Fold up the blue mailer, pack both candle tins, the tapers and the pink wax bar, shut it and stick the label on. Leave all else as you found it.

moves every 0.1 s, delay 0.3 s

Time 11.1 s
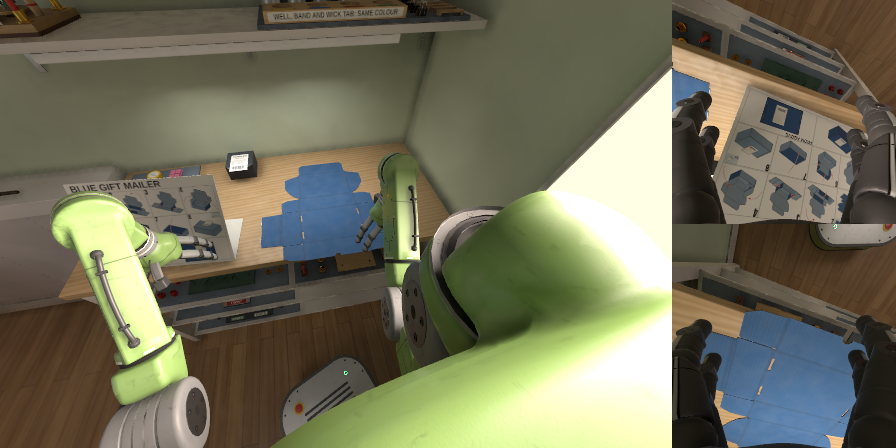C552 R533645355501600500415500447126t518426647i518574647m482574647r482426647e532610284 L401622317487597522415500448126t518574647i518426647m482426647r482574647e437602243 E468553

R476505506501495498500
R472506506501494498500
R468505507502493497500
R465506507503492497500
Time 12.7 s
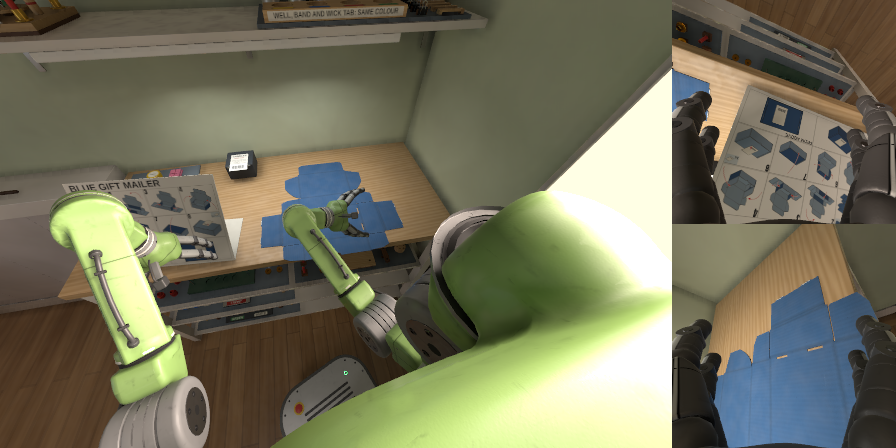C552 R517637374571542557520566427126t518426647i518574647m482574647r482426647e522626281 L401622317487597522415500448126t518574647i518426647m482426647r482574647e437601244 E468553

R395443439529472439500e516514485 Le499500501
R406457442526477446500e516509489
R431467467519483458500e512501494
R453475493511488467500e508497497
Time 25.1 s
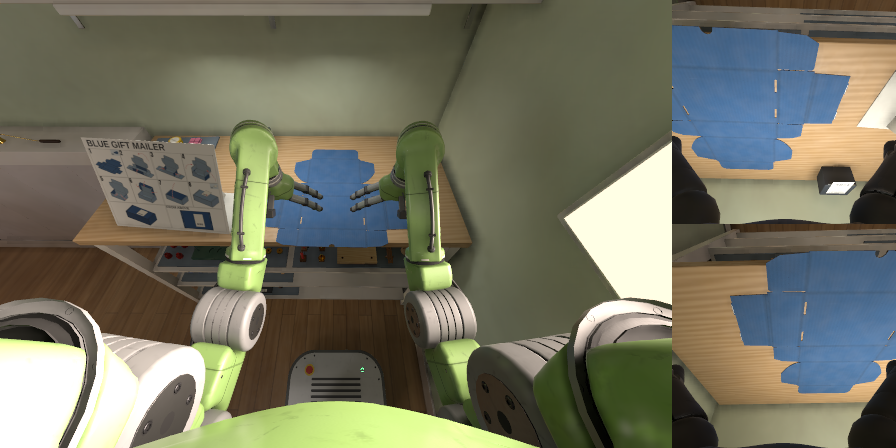C555 R535622355500597526400500501126t518399627i518602629m482602629r482398629e539604273 L460622356500597526400500501126t518601627i518398629m482398629r482602629e448601273 E500555

B510482499
hold
hold
hold
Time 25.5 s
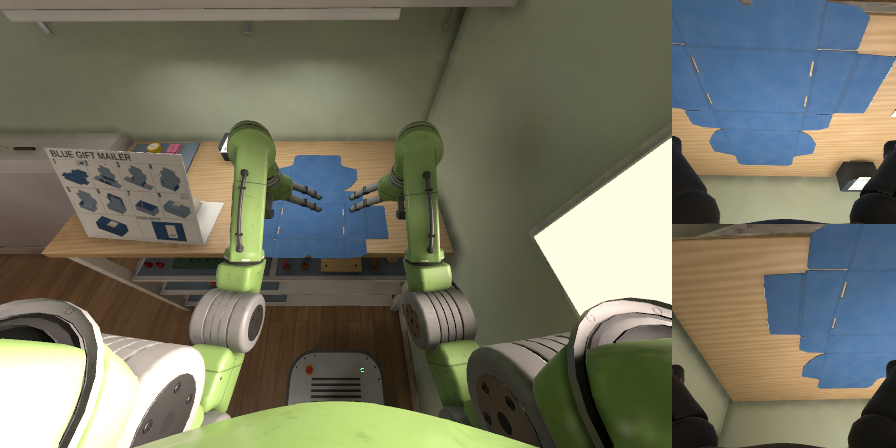C555 R534622354500597526400500501126t518399627i518602629m482602629r482398629e540604273 L459622355500597526400500501126t518601627i518398629m482398629r482602629e448601273 E500555

hold
hold
hold
hold
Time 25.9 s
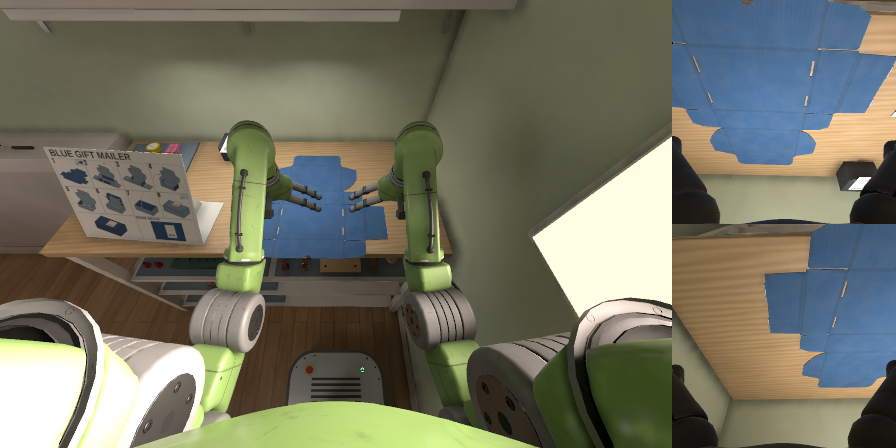C555 R535621355501596526400500501126t518399627i518602629m482602629r482398629e543604275 L460621356501597526400501501126t518601627i518398629m482398629r482602629e452602275 E500555

hold
hold
hold
R499502504500501506500t500503502i500497502m500497502r500503502 L507516508496506501500
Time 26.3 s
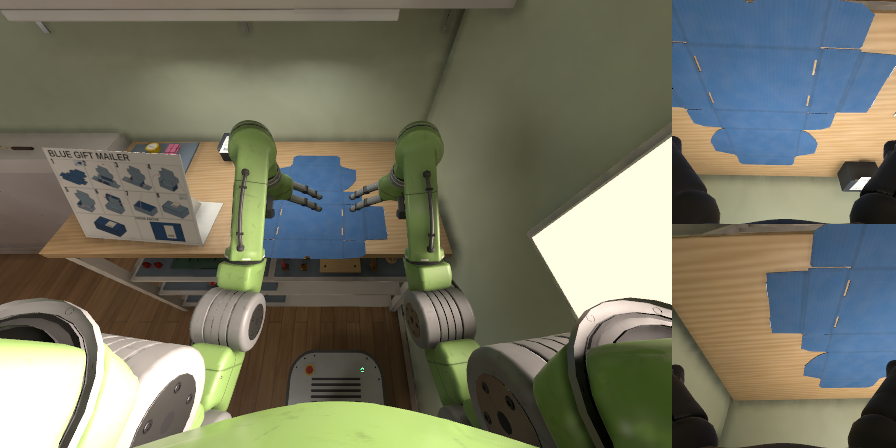C555 R535622355500597526400500501126t518399627i518602629m482602629r482398629e542604275 L460622356500597526400500501126t518601627i518398629m482398629r482602629e451601274 E500555

R499505510500501511500t500508507i500491506m500491506r500509506 L515533517492512502500
R499508513500501514500t500512510i500487509m500487509r500513509e504501506 L520542523490515502500e508512531
R499508513501501514500t500511509i500487508m500487508r500513508 L520541523490515502500
R498507512501502515500t500513509i500489507m500489507r500511507 L519541522491516502500
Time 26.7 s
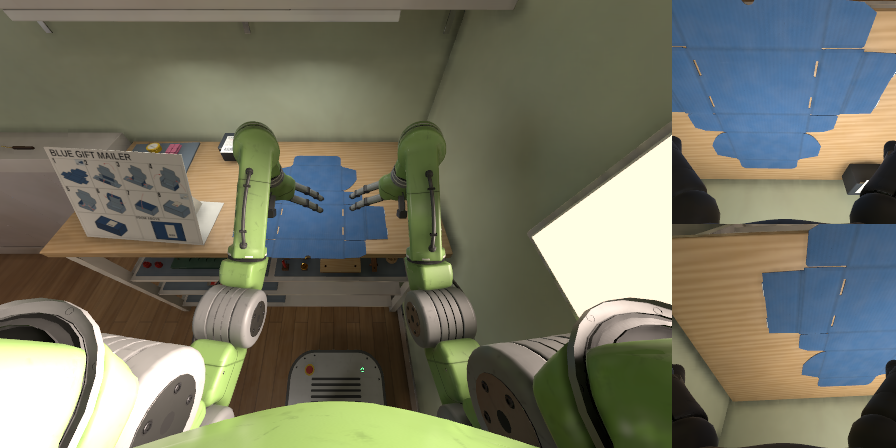C555 R535622357496596526400495502126t518400628i518601630m482601630r482399630e543604276 L462626358501598522400500507126t518601627i518398629m482398629r482602629e452602277 E500555

R497505511501502515500t500512508i500491505m500491505r500509505 L518540520491515502500
R497506510501501514500t500511507i500489507m500489507r500511507 L516540516493513501500
R498507509501501513500t500509505i500488507m500488507r500512507 L513539513495510501500
R498505509501501512500t500508503i500489505m500489505r500511505 L507539507497506500500
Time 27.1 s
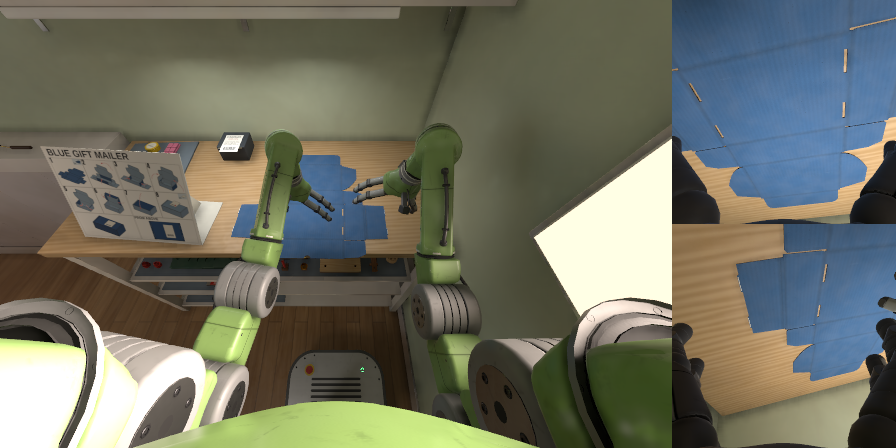C555 R533625361477594527403475504126t518415640i518586639m482586639r482414639e546605277 L470642367501600507404499528126t518601627i518398629m482398629r482602629e455605288 E500555

R498505509501501511500t500507502i500489503m500489503r500511503 L503536502
R498505508501501511500t500505501i500490501m500490501r500510501 L500530499
R497505507501501510500t500504500i500487500m500487500r500513500 L499522499
R498504507500501510500t500504500i500488500m500488500r500512500 L499516499
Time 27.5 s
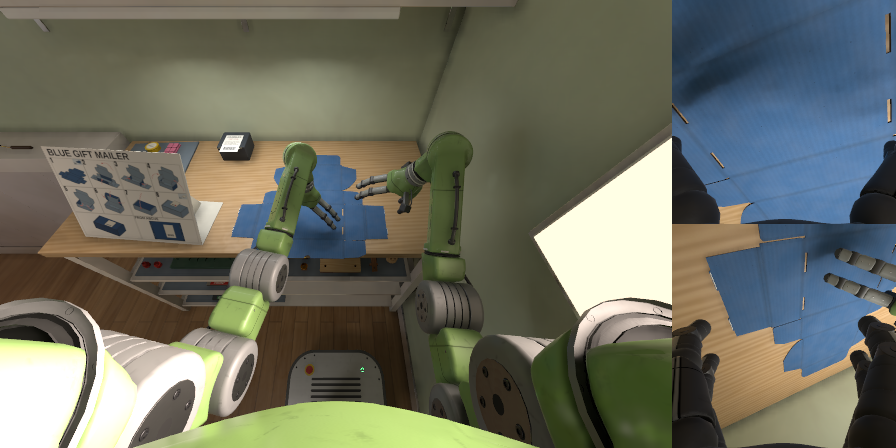C555 R532627366461588528409458505126t518427646i518574646m482574646r482426646e549607279 L474658371500600499408500539126t518601627i518398629m482398629r482602629e458608297 E500555

R498504507500501509500t500507500i500489500m500489500r500512500 L500513499501500500500
R499503505500501506500t500510500i500488500m500488500r500512500 L500509499
Rt500510500i500488500m500488500r500512500
Rt500509500i500495500m500495500r500505500 Lr500499501
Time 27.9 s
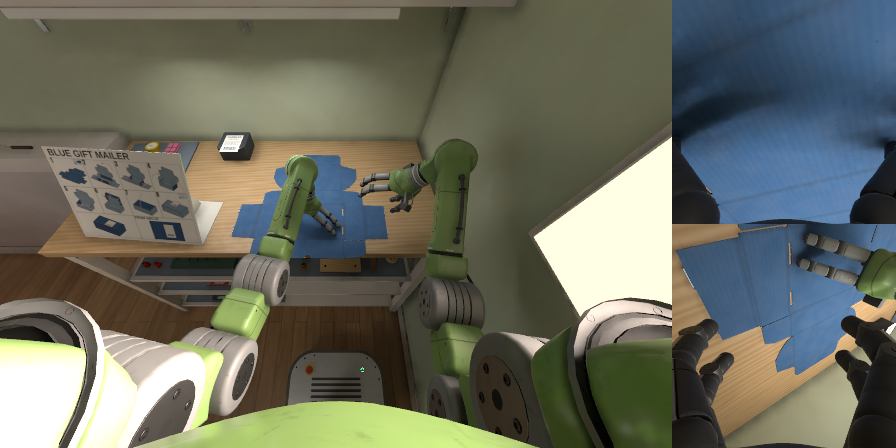C555 R531629370449581529416445506110t518433647i518559647m482559647r482441647e551609281 L474667372500600500408500539126t518601627i518397628m482397628r482603628e458613297 E500555

Rt500508500i500495500m500495500r500505500 Lt500499500i500501501
Rt500509500 L499508498m500501501
Rt500504500i500499500m500499500r500501500
Rt500505500i500487499m500487499r500513499 Li500502502r500498502
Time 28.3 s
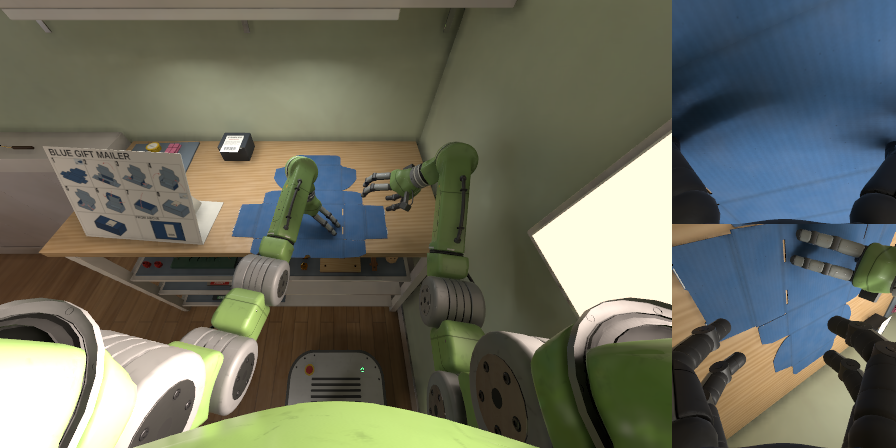C555 R531630371446579530419442506087t518445647i518548647m482548647r482452647e552609283 L474667373501600501408500539126t519602627i518397628m482397628r482603628e458613297 E500555

R499500501t500500499i500499500m500499500r500501500 Lm500502502
Rt500502500i500498500m500498500r500502500 Li500503502r500497502
Rt500502499i500505500m500505500r500495500 Lt499500500i500504503m500503502
R500500500t500503500
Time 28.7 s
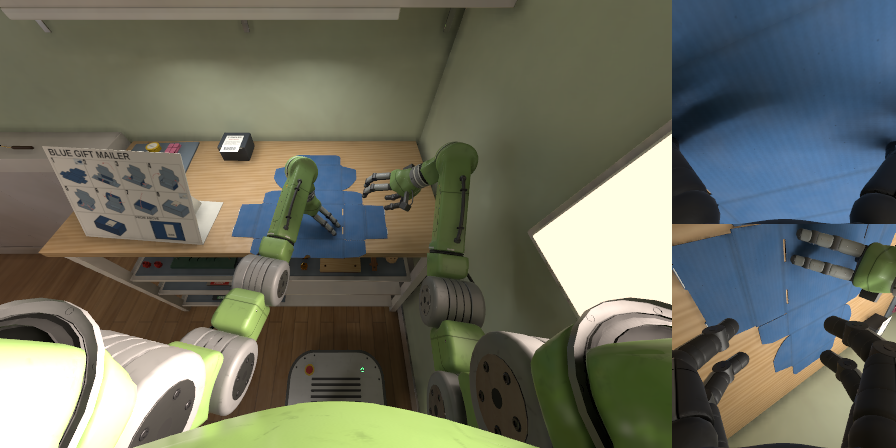C555 R531630371446579530419442506073t518452647i518541646m482541646r482459646e552609283 L474667372500600501408500540126t519601627i518396627m482396627r482604628e458613297 E500555

Lr500497502
R500501501500500501500 L500509497m500503502
R499501502500500503500 L500510495
R498504506501501507500 L499511489i500504503
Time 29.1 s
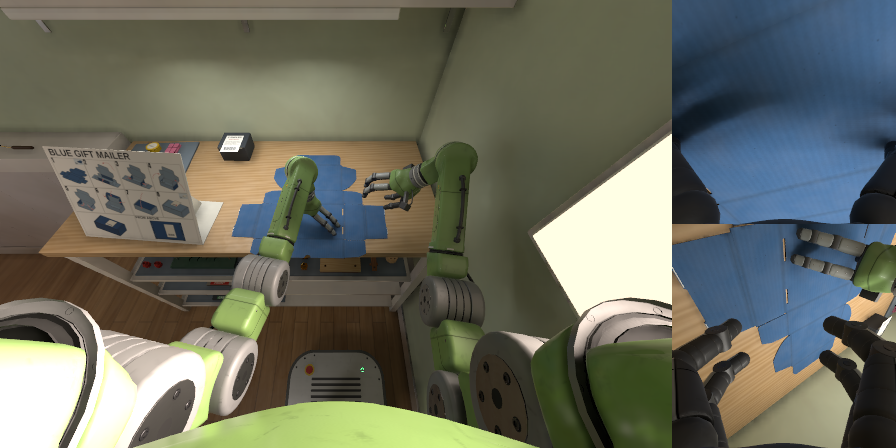C555 R531630372446579530418442506074t518455646i518544646m482544646r482456646e552609283 L474667373501600501408500540126t518601627i518397628m482397628r482603628e458613297 E500555

R497507511501502512500e506512506 L498511480e499505492
R497509515501502516500 L498511471
R496509515501502518500 L497511468t501500500
R495509515501502519500 L497512468m500501501
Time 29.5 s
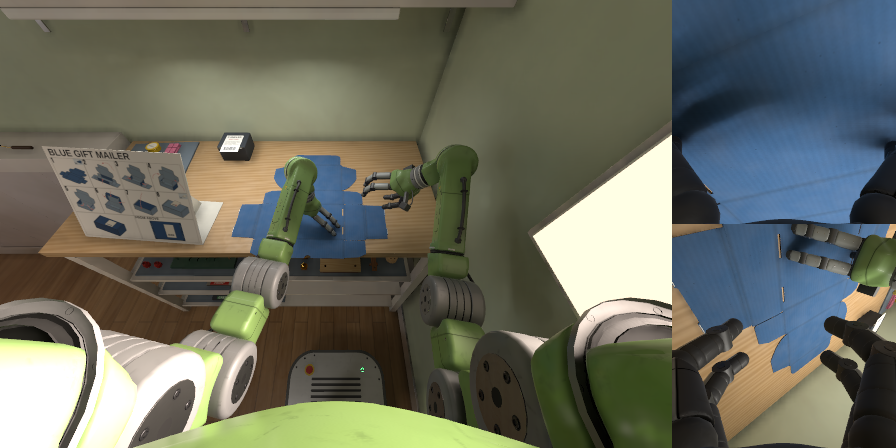C555 R530631373441575530423437507074t518455646i518545646m482545646r482456646e553610283 L474667371501600502408500539126t518601627i518398628m482398629r482603628e458614296 E500555

R495510515501502519500 L496512469498499501500r500497502
R496510516501502518500 L496512469
R496511517501502518500 L496512469m500501501
R495510517501502518500 L497512469498500501500i500503502m500501501
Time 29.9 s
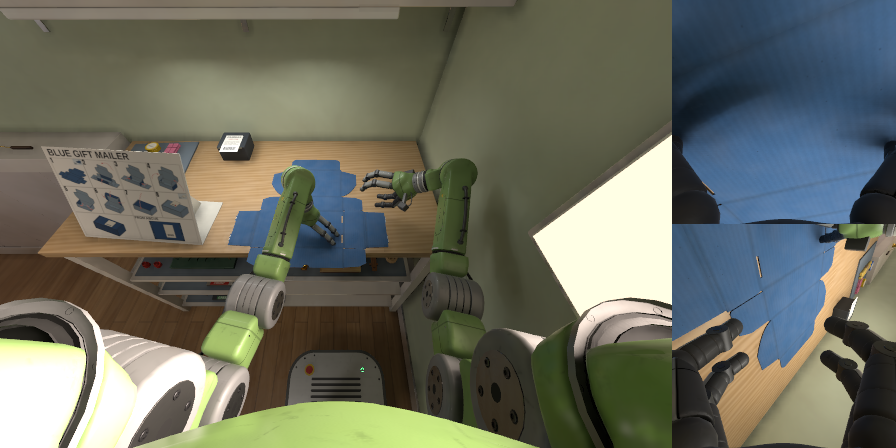C555 R528634380425558533441419507074t518455646i518545646m482545646r482456646e556614286 L473667361501600502408500539126t518601627i518398629m482398629r482602628e456616287 E500555

R495510516501503518500 L497512469
R496508512501503514500 L497512474
L497511483
R499500501500500502500 Lt501500500
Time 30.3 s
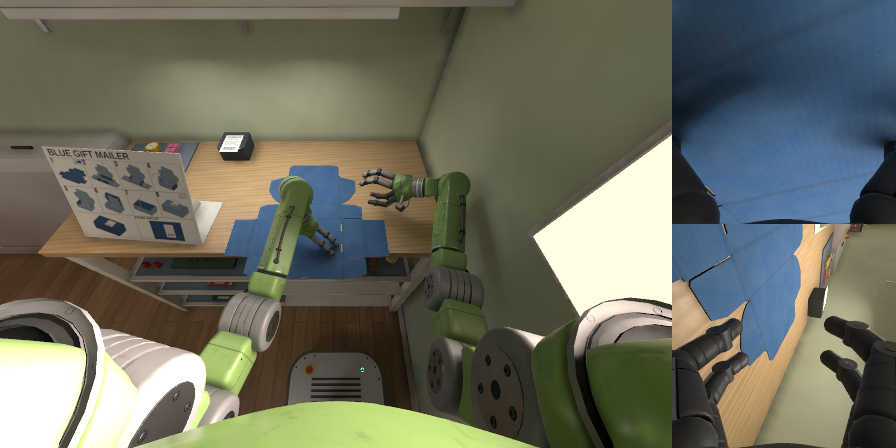C555 R526638387414536535464407508074t518455646i518545646m482545646r482456646e558616290 L472667351501600502407500538126t518601627i518398629m482398628r482602628e454618277 E500555

R499499500500500500500
hold
R498501500500500501500 L498510493504500499500
R498502503500500504500 L498507493513500495500
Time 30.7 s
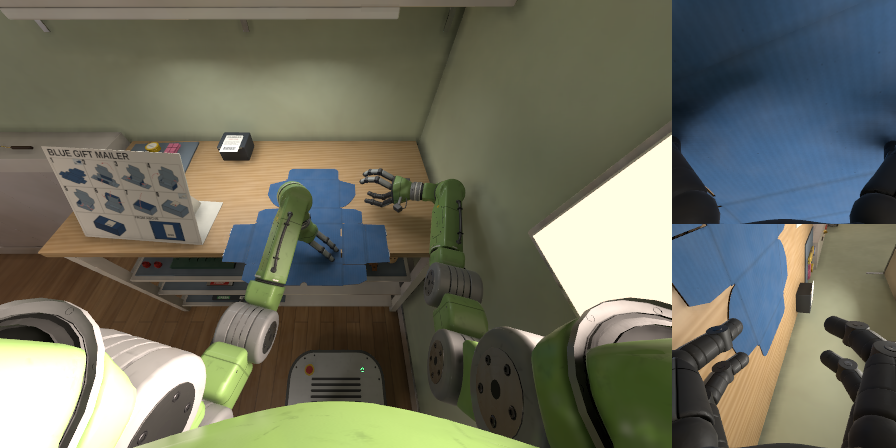C555 R525640389411527536474404508074t518455646i518545646m482545646r482456646e559617293 L472667347501600502408500538126t518601627i518398629m482397628r482602628e453619272 E500555

R499503506500500507500 L498503492521500492500i500502502
R499503506500500507500 L498501492524500492500t501500500
R499502505500501506500 L498500492524500494500m500499499r500502499
R499502504500501505500 L499500494522500497500r500503498
